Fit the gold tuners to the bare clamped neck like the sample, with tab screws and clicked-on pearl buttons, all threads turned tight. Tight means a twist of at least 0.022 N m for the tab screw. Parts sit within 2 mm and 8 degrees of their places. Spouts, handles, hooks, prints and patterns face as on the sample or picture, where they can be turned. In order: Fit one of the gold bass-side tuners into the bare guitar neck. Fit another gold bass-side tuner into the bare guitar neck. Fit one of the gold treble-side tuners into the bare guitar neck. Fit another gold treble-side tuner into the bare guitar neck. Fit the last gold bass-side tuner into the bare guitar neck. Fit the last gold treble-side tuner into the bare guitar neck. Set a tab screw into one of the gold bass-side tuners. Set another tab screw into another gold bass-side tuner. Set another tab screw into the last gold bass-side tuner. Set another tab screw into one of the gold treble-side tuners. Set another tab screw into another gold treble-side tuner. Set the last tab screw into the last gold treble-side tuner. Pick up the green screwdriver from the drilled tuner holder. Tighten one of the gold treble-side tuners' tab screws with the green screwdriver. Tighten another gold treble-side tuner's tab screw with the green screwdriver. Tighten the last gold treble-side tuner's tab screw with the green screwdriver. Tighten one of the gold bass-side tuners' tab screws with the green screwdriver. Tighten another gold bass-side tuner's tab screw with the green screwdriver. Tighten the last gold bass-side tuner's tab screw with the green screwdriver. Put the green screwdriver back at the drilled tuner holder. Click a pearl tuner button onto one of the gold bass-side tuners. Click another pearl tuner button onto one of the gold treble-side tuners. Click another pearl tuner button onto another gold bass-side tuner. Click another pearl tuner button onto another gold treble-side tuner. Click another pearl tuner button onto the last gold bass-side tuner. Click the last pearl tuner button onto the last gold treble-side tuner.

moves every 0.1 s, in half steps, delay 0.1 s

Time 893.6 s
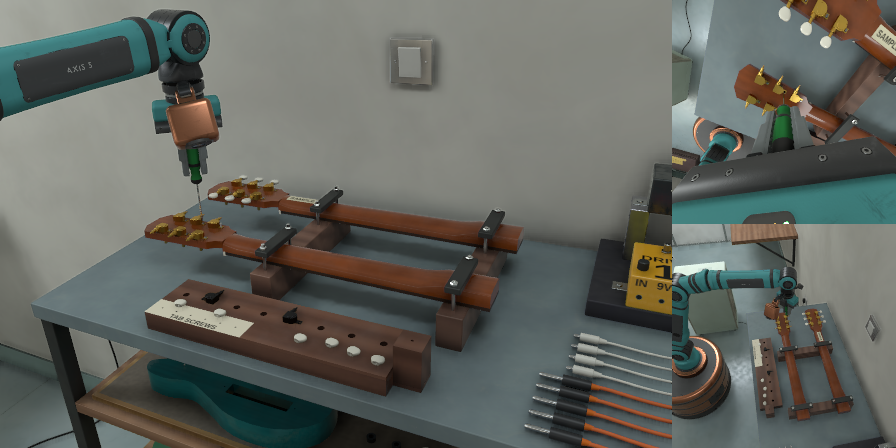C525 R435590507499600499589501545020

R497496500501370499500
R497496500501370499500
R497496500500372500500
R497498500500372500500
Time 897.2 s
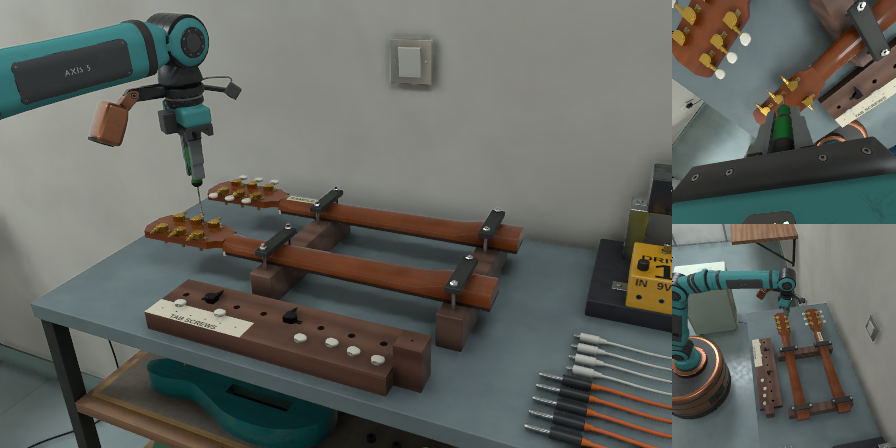C525 R435591507500600501554501416020

R496500501500566500500
R496502501500598500500
R496502501500616500500
R497502500501626501500
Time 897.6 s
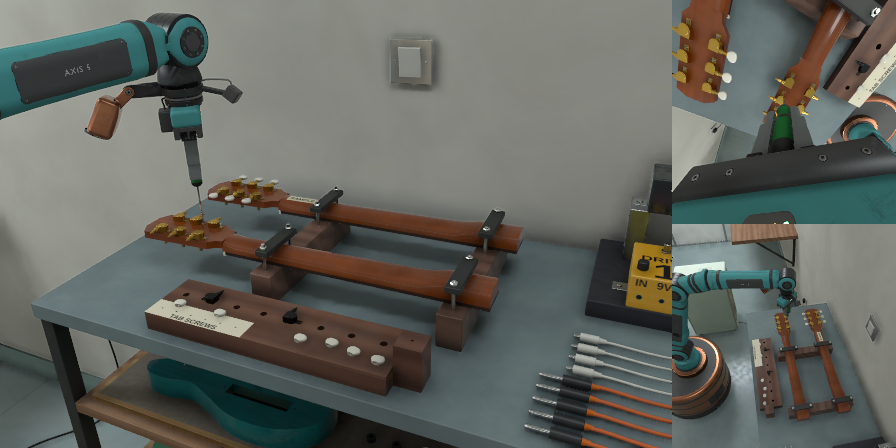C525 R434591507500600500504500400020

R497502500501630501500
R499502499503630500500
R497502500500630500500
R497502500500630500500
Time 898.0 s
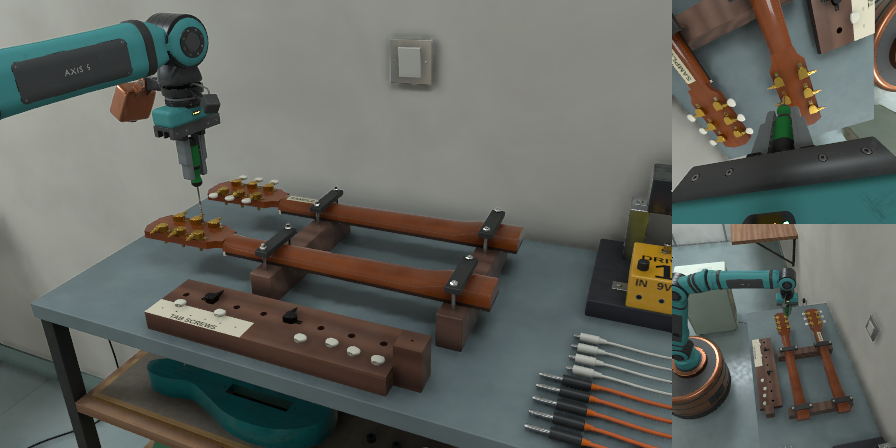C525 R434591507500600500429500430020

R497502500500630500500
R499502499501630499500
R499504499501630499500
R499504499500632500500
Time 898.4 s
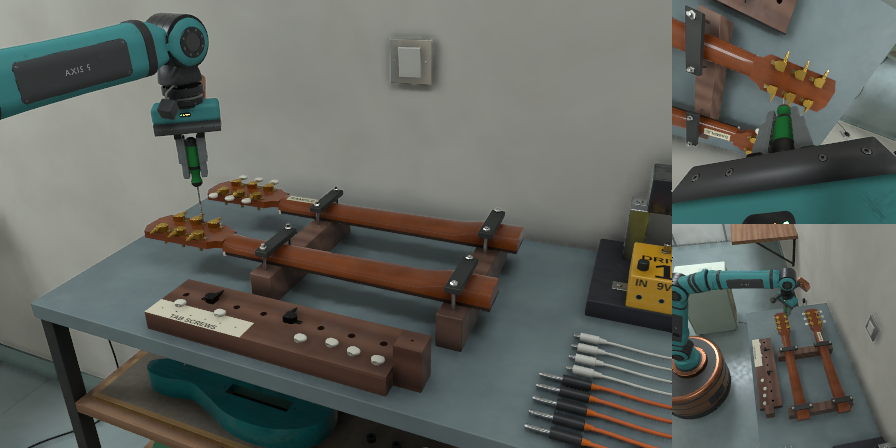C525 R435591507500600500400500505020

R499506499500632500500
R499508499499630499500
R499510499499630499500
R499510499497630500500
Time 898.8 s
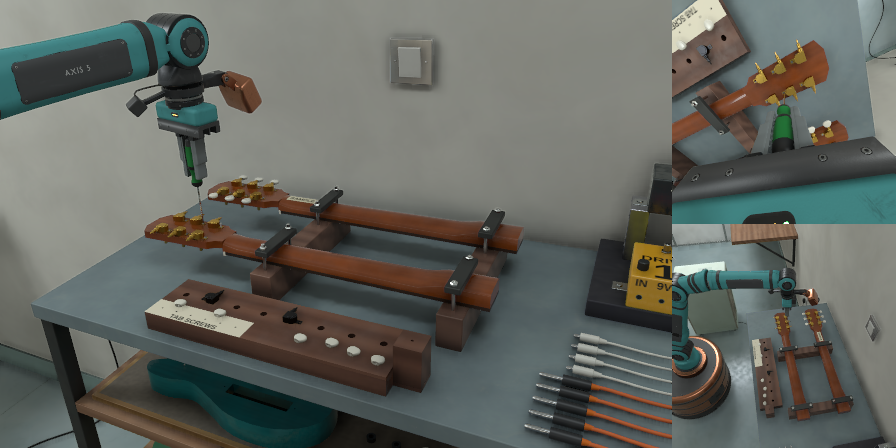C525 R435591507501600501437500577020

R499512499499630501500
R499514499499630501500
R496514498497630500500
R497514500496630501500
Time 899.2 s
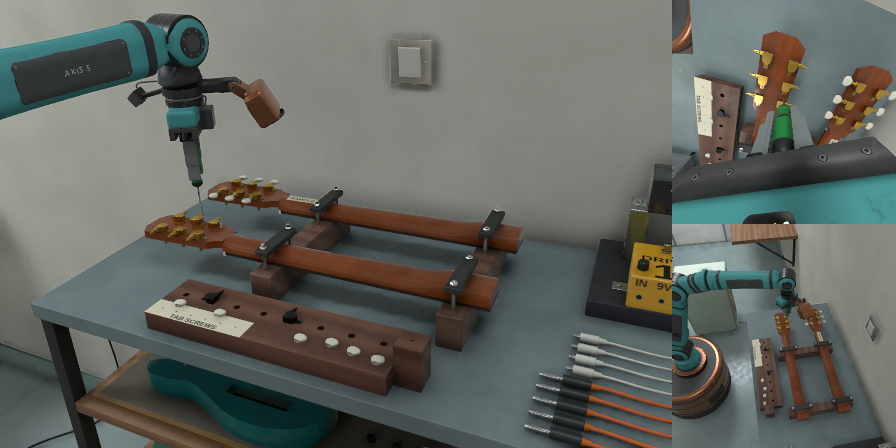C525 R435591507501600501514499599020

R497514500497632503500
R497514500499632501500
R496514498499632501500
R497514500499632501500
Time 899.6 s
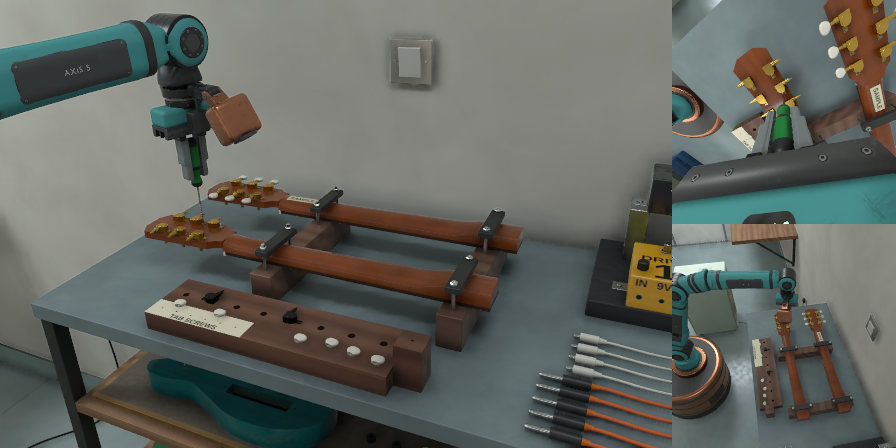C525 R434591507501600500583499556020

R497514500500630503500
R497514500500618503500
R497514500500598503500
R497514500500562503500
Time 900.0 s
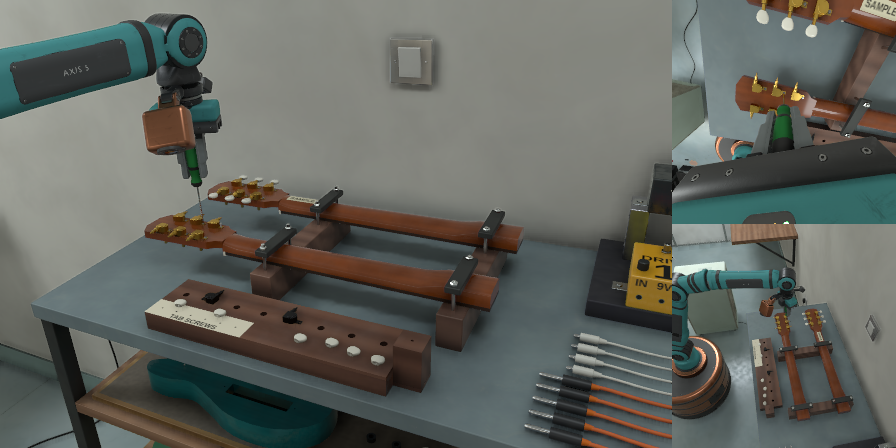C525 R434591507501600500599499486020

R499514499500530503500
hold
hold
R497514500
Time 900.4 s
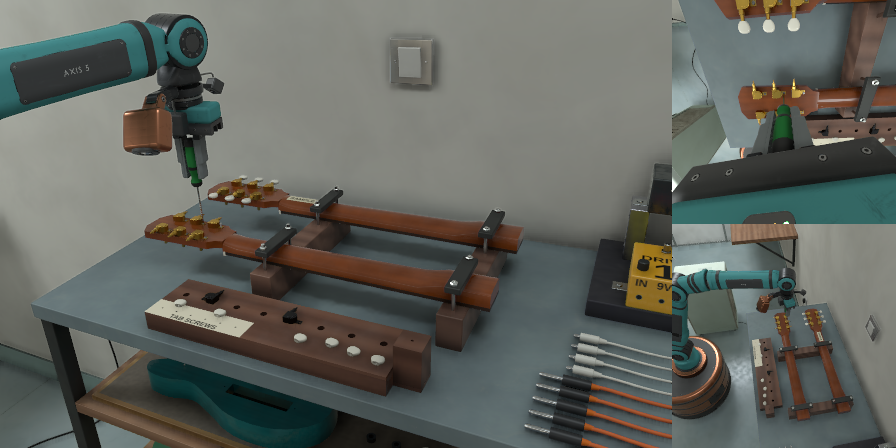C525 R434591507500600501596500474020

hold
R497510500
R497494500
R497476500500494503500
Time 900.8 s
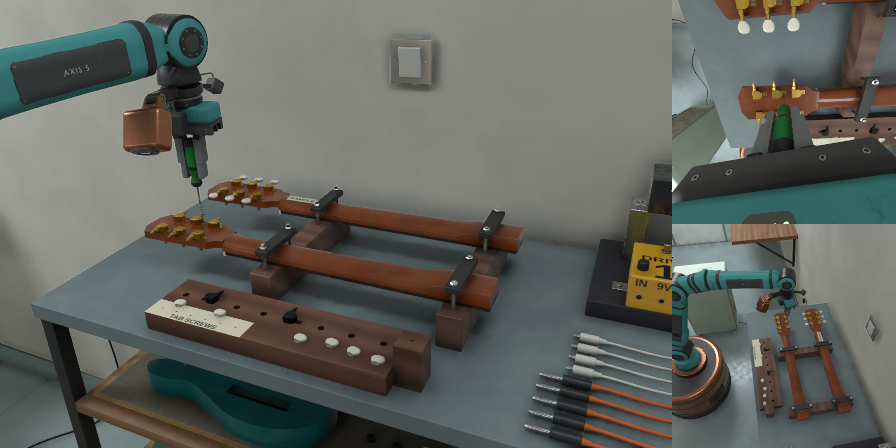C525 R435591507500600500596500473020

R499472499500456503500
R500476494500410500500
R502490496500380500500
R503496497501372499500
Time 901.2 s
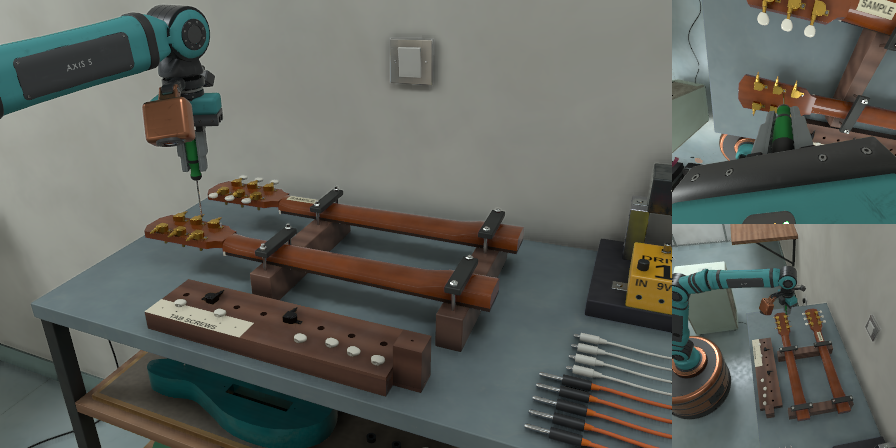C525 R435588507499600500598501519020

R503496497501372499500
R502496496501372499500
R502496496501372499500
R500498497501370499500
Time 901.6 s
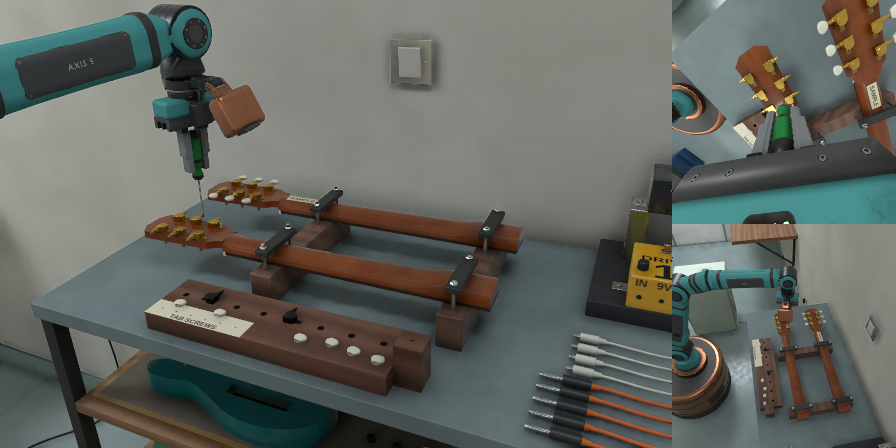C525 R436588506499600499553501585020

R502498496501370499500
R502496496501370499500
R502496496501372499500
R501496499500372500500
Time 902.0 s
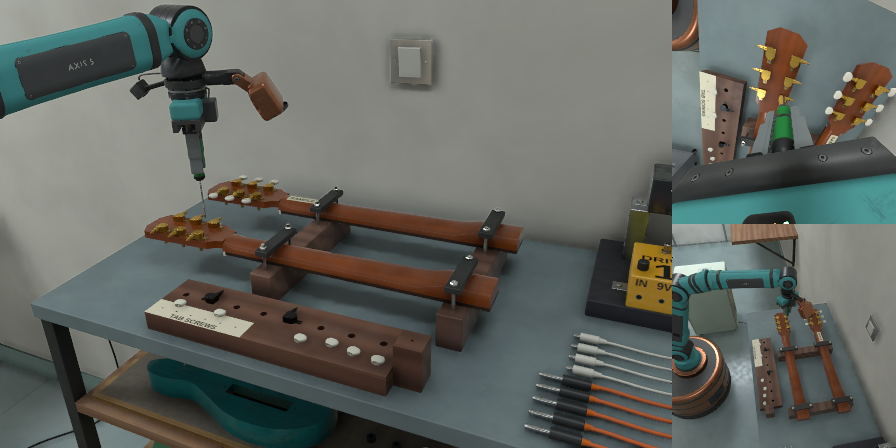C525 R437588506500600499472501596020

R501498499500372500500
R503498497500370500500
R502498496501370501500
R502496496501370501500
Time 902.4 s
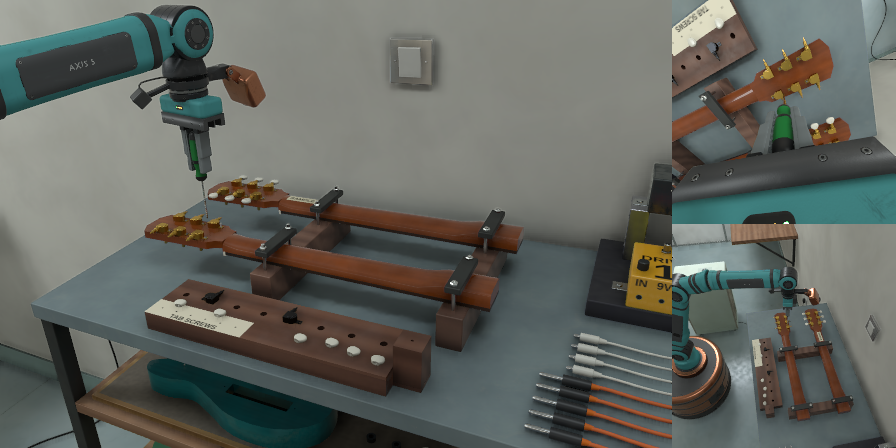C525 R437588506501600499410501544020

R502496496500372500500
R503496497500372500500
R502496496500372500500
R503496497501370501500
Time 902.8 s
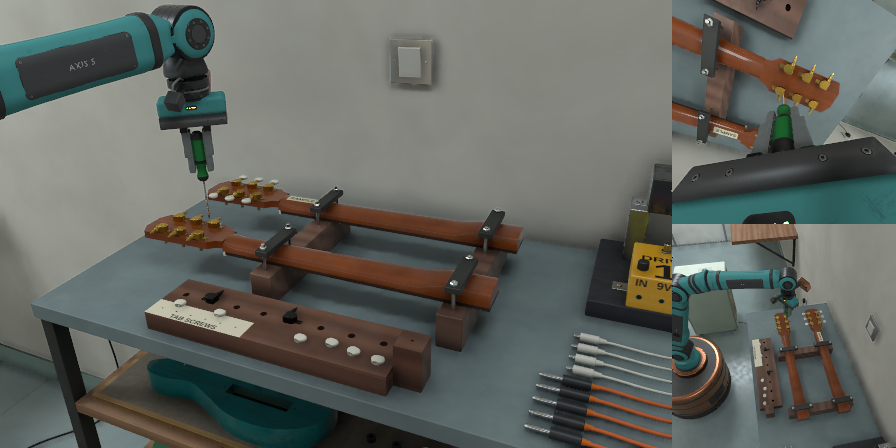C525 R438588505501600500407501464020

R500498497500370500500
R500498497500370500500
R500498497500372500500
R503496497499372501500
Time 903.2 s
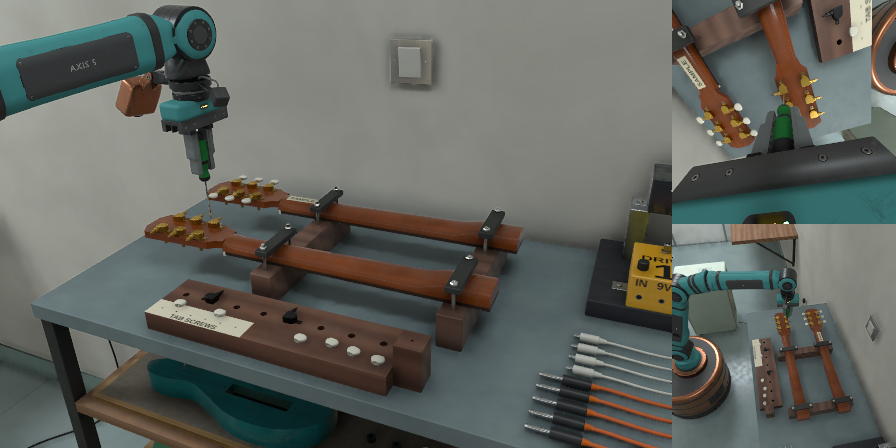C525 R439588505500600501464501407020

R503496497499372501500
R504496496499376499500
R510492490499410499500
R516490488499446499500
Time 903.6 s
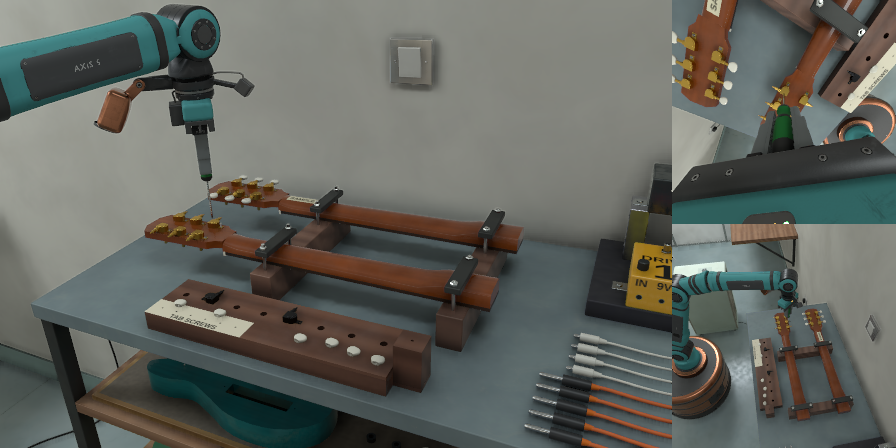C525 R440588504500600501538501408020

R516498491500476500500
R510508493500486500500
hold
R499502499
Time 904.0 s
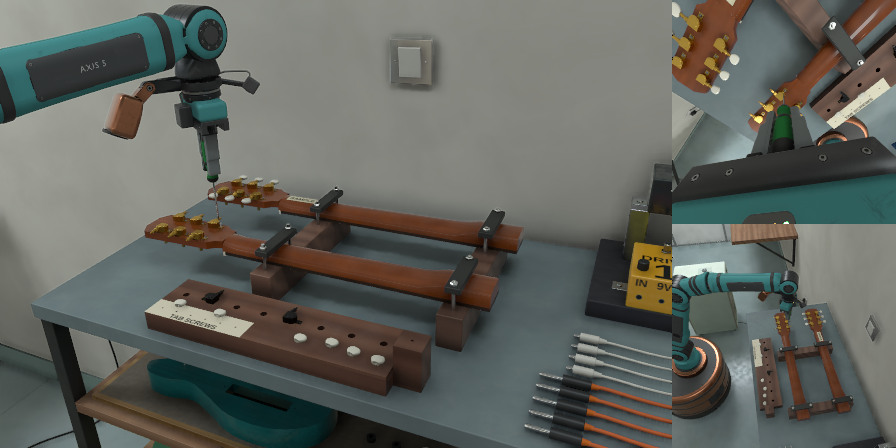C525 R443589503499600500550501413020

hold
hold
hold
R500498497
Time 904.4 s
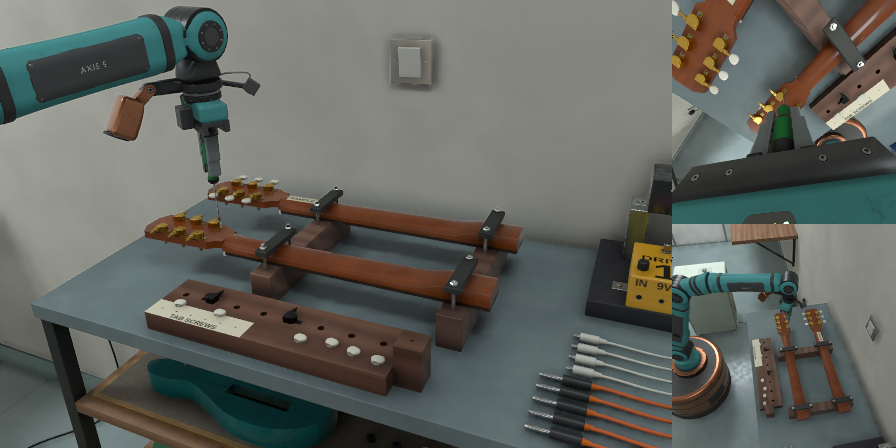C525 R443589503499600500550500413020

R502500496
R502504496
R500508497
hold
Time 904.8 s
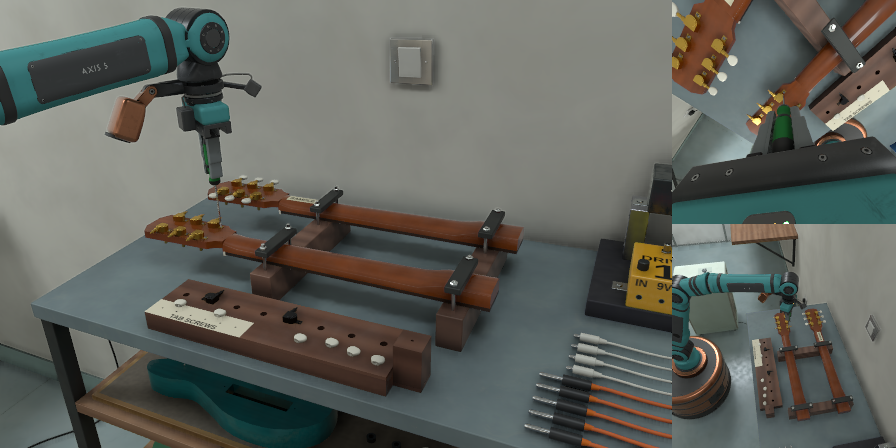C525 R444590503499600500550500413020

hold
hold
R497500500500530500500
R496500498500564500500
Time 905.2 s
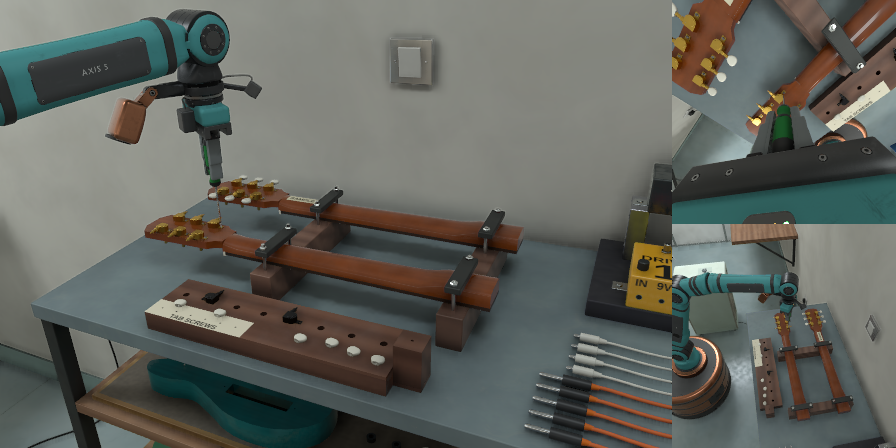C525 R444590502499600500545501411020

R494500500500598500500
R497500500500618500500
R497500500500628500500
R497500500500630500500
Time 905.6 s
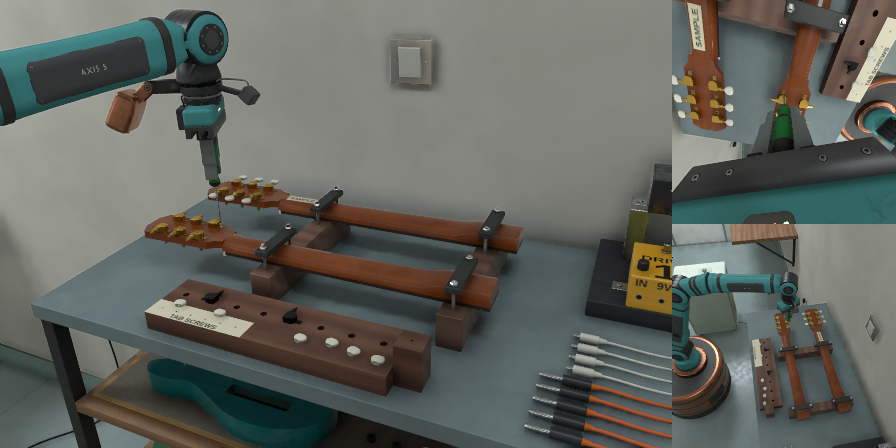C525 R443590503500600500478500402020

R497500500501630499500
R497500500501630499500
R499500499501630499500
R499500499501630499500
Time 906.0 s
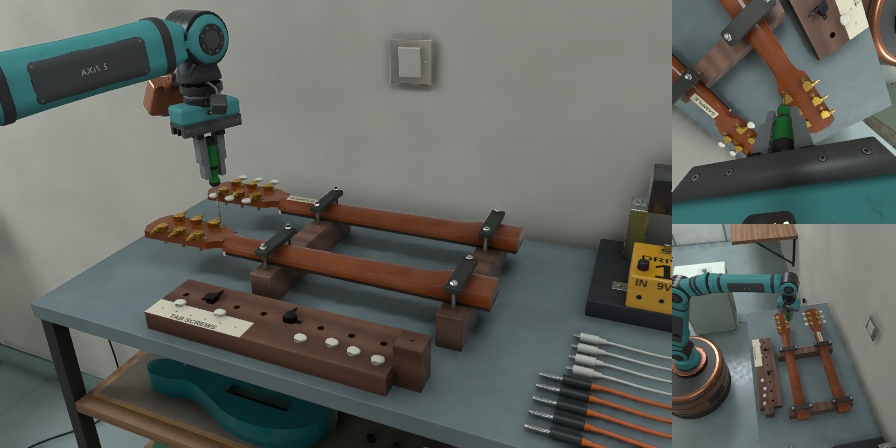C525 R444590503500600500413500451020

R499500499501630499500
R499500499500630500500
R499500499500630500500
R499500499499630499500
